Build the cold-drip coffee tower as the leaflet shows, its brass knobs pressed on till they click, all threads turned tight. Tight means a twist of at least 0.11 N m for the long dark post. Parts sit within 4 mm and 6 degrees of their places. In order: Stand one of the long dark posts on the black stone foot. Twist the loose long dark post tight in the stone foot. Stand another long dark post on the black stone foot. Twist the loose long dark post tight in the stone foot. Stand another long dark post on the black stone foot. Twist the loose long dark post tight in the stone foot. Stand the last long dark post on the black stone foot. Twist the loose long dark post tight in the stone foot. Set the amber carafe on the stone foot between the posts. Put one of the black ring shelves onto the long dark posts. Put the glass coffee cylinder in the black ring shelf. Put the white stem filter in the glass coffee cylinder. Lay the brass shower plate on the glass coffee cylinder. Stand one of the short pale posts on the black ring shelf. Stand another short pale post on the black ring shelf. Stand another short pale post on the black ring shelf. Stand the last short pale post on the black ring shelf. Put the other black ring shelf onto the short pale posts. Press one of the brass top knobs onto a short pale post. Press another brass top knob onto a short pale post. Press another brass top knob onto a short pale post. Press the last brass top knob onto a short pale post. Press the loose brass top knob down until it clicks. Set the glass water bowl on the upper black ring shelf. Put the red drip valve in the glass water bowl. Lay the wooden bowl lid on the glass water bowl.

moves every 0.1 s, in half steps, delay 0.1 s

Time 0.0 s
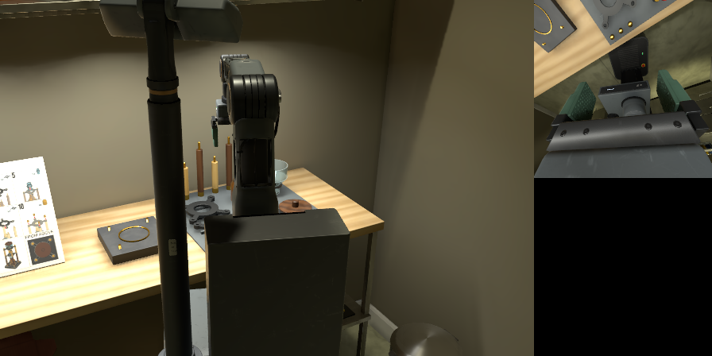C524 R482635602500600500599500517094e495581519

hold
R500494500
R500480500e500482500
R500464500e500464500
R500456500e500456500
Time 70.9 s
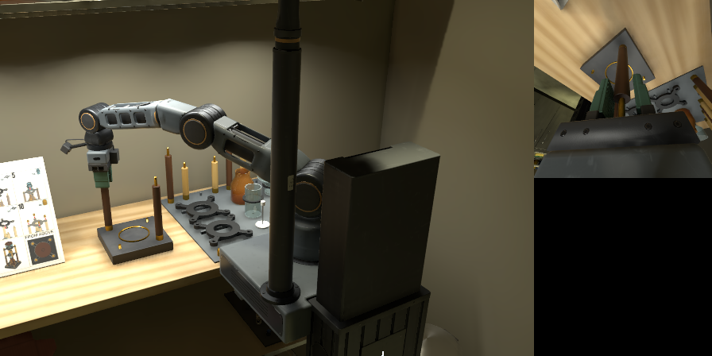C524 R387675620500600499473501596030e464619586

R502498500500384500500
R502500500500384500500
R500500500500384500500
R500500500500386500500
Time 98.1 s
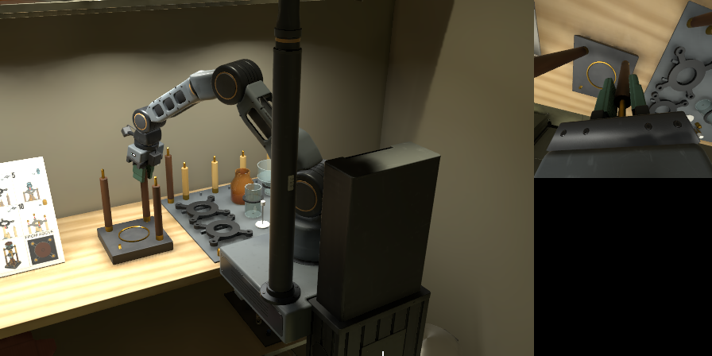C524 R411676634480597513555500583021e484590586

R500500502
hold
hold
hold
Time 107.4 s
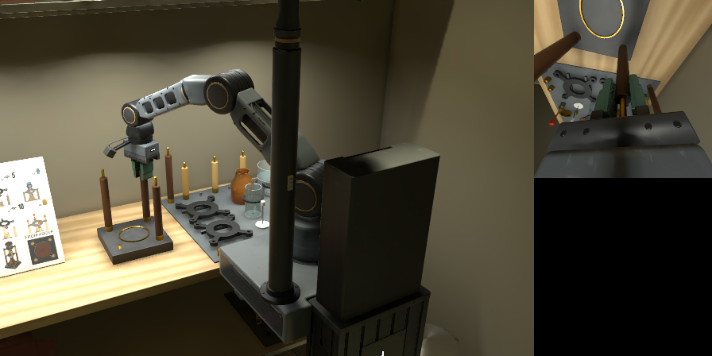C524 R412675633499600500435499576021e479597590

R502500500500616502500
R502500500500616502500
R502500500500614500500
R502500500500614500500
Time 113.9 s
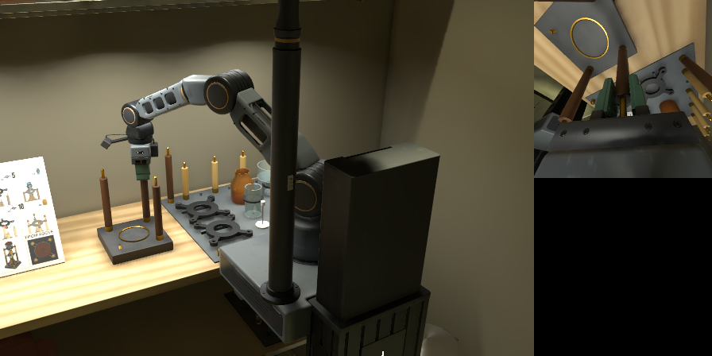C524 R412675634499600501507499600021e479597590

R502500500498614500500
R502500498498614500500
R502500498500616500500
R502500498500616502500
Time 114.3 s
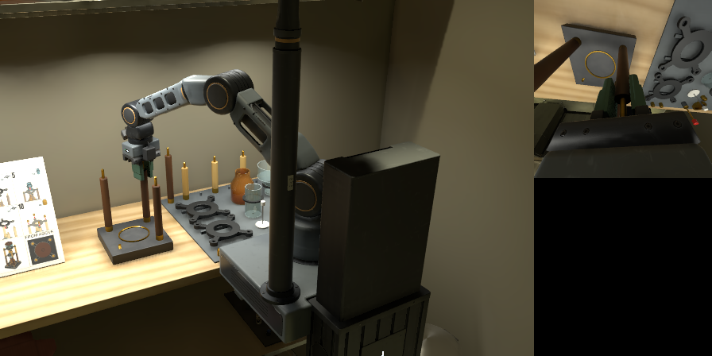C524 R412675634499600501582500558021e479598590

R502500498500616502500
R502500498500616500500
R502500498500614502500
R502500498500614502500
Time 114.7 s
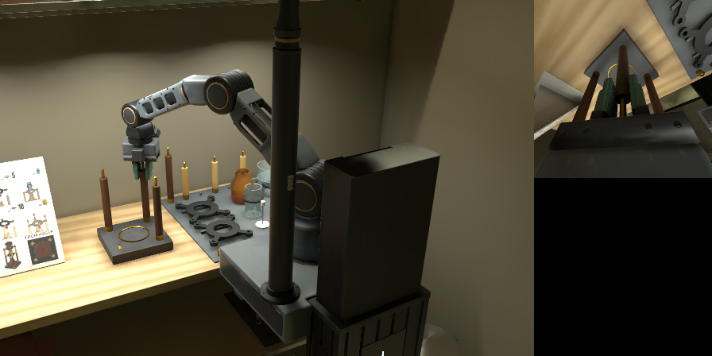C524 R412675634499600501596501474021e479597590

R500500498500616502500
R500500498500616502500
R500500500500616502500
R500500500500616502500
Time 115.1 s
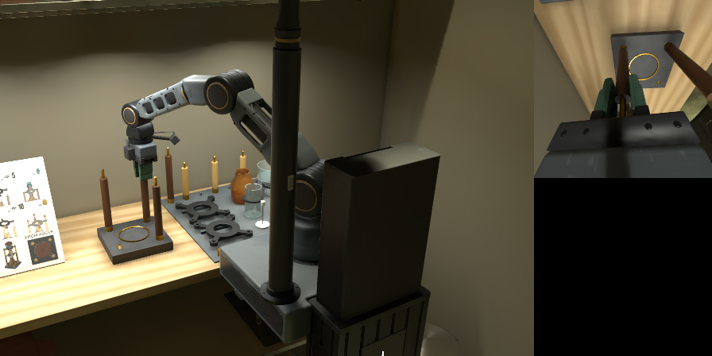C524 R412675634499600501540501408021e479598590

R500500500500614502500
R500500500500606502510
R500500500500566500509
R500500500500524500500
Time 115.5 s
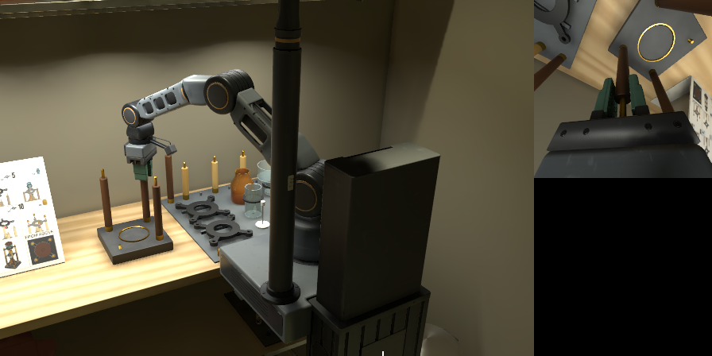C524 R412675634499600500470500405021e479598590

hold
hold
hold
R500500500500490500500
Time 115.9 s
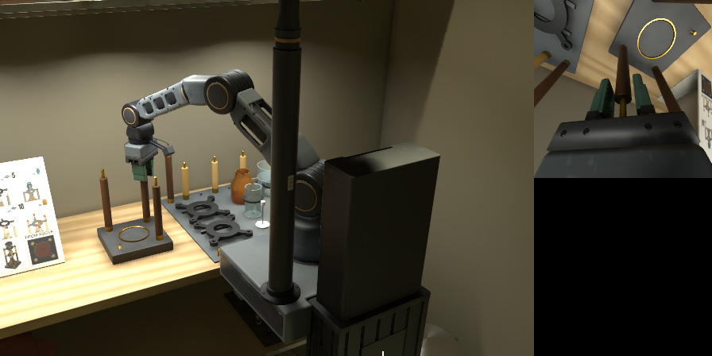C524 R412675634499600500468500405030e479597590

R500500500500450500500
R500500500500408500500
R500500500500388500500
R500500500500384500500
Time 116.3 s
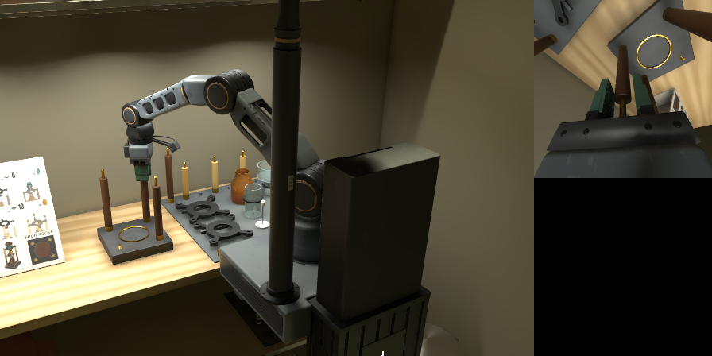C524 R412675633499600500515501401030e479597590

R500500500500384500500
R500500500500386500500
R502500500500386500500
R502500500500384500500
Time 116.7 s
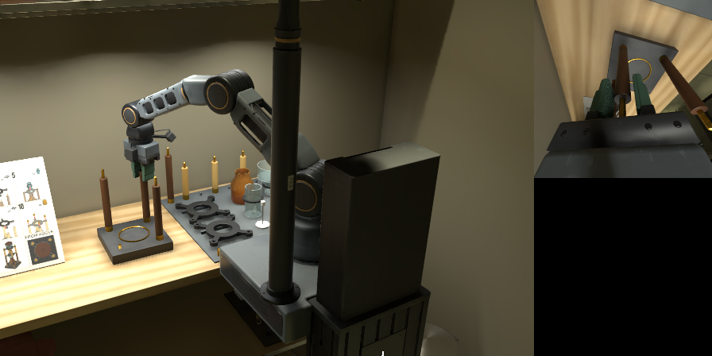C524 R412675633499600500591501459030e479597590

R500498500500384500500
R500498500502384500500
R500500500502384500500
R500500500500386498500
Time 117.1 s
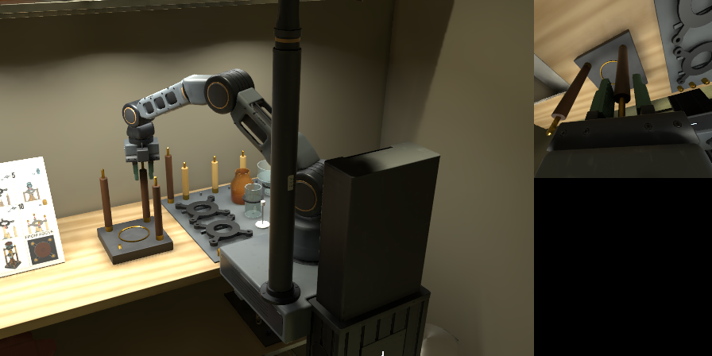C524 R412675634499600501589501545030e480597590

R500500500500386498500
R500500500500384500500
R500500500500384500500
R500500500500386500500
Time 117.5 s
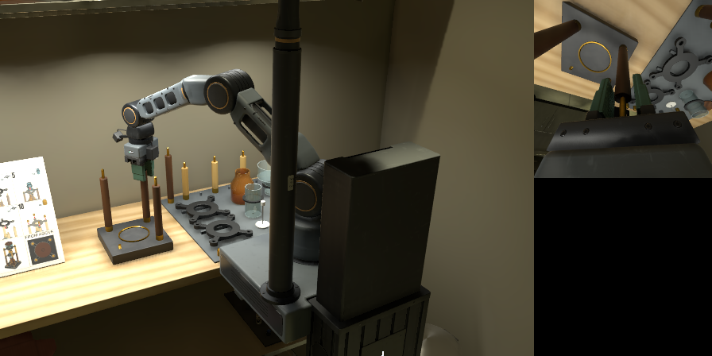C524 R412675634499600500521500598030e479597590

R500500500500386500500
R500500500502384500500
R500500500502384500500
R500500500500384498500
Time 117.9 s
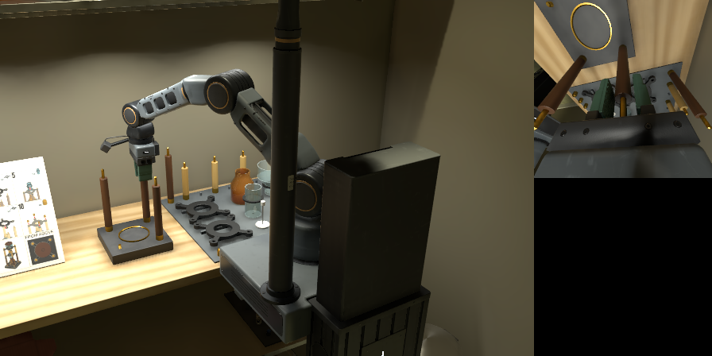C524 R412675633499600501447499585030e479597590

R500500500500384498500
R500500500500386500500
R500500500500386500500
R502500500500384500500
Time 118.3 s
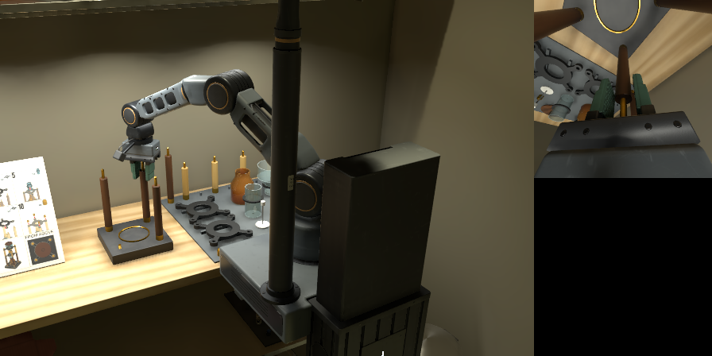C524 R412675633499600500401499513030e479598590

R500500500500384500500
R500498500500394500484
R500500500500434500500
hold
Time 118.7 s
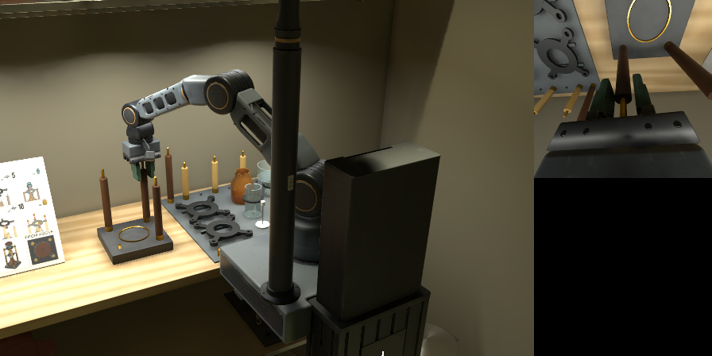C524 R412675633499600500424500435030e479598590

hold
hold
hold
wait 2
R500500500500548500504
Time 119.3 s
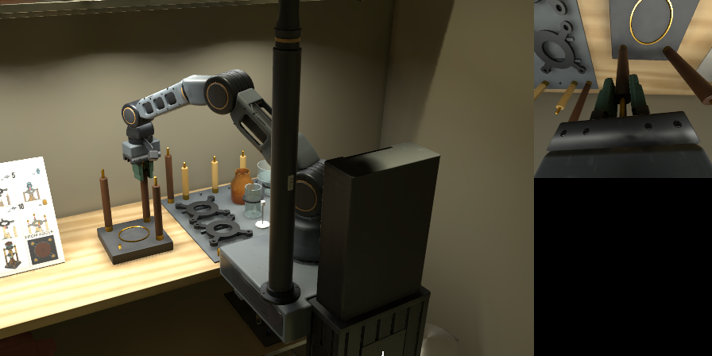C524 R412675633499600500425500434021e479598590

R500500500500598500500
R502500500500614500500
R502500500500614500500
R502500500500616500500
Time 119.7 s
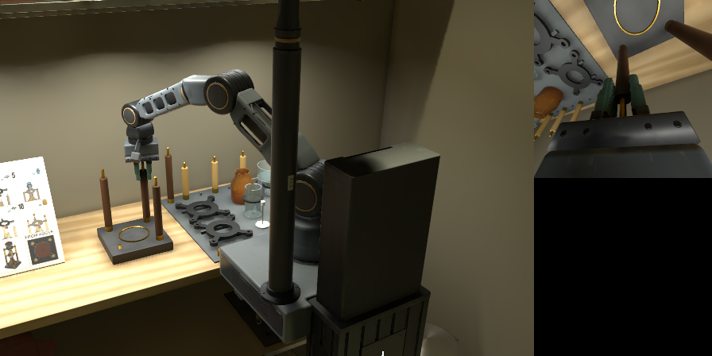C524 R412675633499600500400499498021e479597590

R502500500500616500500
R502500500500614500500
R502500500500614502500
R502500500500616502500
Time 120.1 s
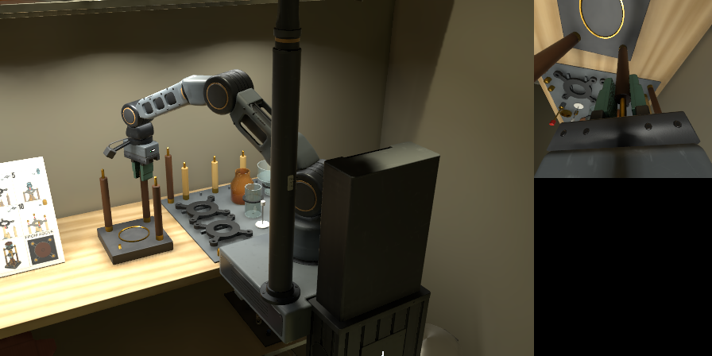C524 R412675633499600500427499568021e479598590

R502500500500616500500
R502500500500616500500
R502500500500616500500
R502500500500614500500
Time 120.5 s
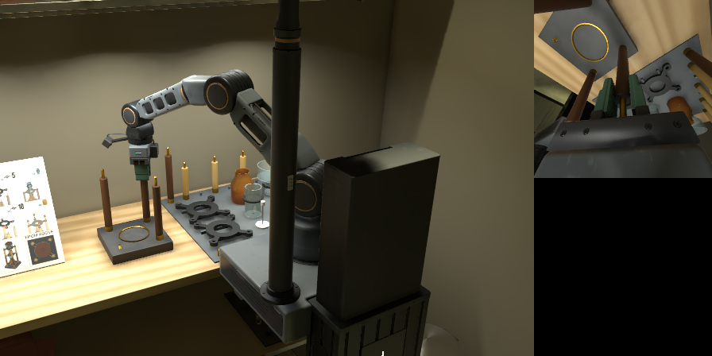C524 R412675634499600500507500600021e479598590

R502500500500614500500
R502500498500616502500
R502500498500616502500
R502500498500614500500
